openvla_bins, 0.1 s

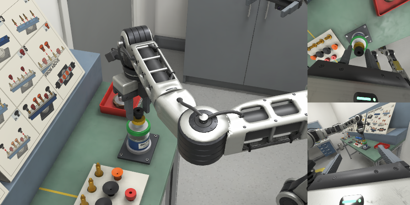R 335 -285 1188, -71 50 -50, -70 -42 57, 110. L -40 23 1017, -1 76 65, 81 -37 46, 40. Base. Camera 807, 1 -76 -65

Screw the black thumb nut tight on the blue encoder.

128 128 128 128 128 128 255 128 128 128 128 128 128 100 128 128 128
